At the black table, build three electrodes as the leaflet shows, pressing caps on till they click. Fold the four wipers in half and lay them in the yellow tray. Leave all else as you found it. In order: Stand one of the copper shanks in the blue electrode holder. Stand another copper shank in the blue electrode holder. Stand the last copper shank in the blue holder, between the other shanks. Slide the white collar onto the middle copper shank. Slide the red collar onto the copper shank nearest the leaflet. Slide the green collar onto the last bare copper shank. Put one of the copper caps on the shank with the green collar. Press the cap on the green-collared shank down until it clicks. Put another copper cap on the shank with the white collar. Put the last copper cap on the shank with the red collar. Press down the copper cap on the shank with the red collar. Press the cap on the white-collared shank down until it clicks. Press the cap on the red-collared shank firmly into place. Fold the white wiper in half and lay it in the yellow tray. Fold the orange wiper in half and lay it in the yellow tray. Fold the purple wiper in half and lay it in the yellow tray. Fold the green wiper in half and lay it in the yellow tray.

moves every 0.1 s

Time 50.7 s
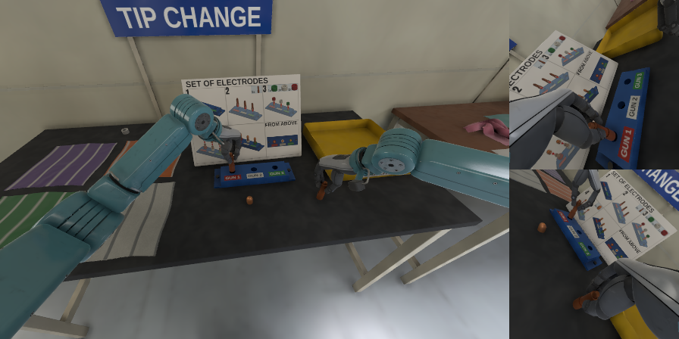C543 R554602343500600500452500588011t515534624i521561625m504560625e622550276 L483593366498600503452502412006t516464624i522443625m504443625e428571293 E497543

Ri500499500m500499500
Rt501506498i499496498m501497499
Rt502513495i499493497m501496498 Lt500484494
Rt501512496
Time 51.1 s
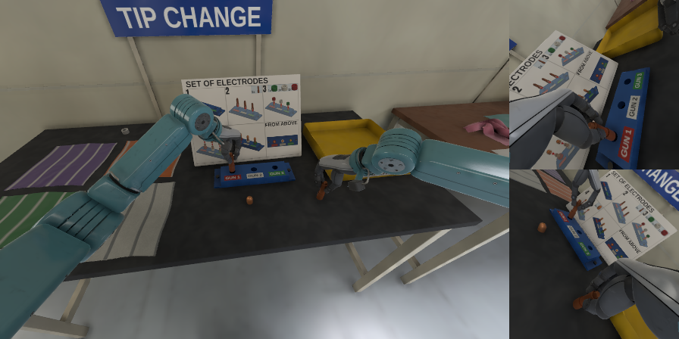C543 R554602343500600500452500588008t515536624i521560625m504558625e622550276 L483593366498600503452502412006t516464624i522443625m504443625e428571293 E497543

Ri500492497m500495498
hold
hold
Rm500496499
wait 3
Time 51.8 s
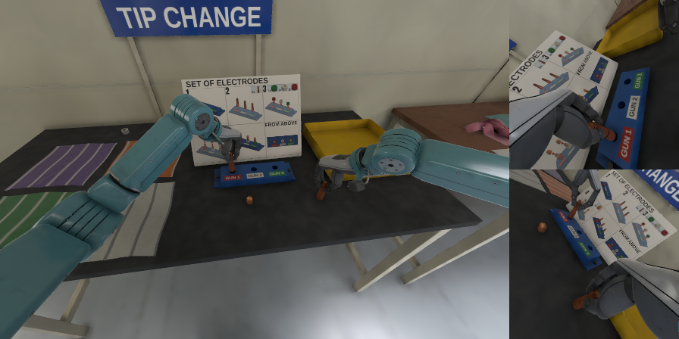C543 R554602343500600500452500588008t515535624i522559625m504557625e622550276 L483593366498600503452502412006t516464624i522443625m504443625e428571293 E497543

R500495500
R500489500
R500483500
R499479500
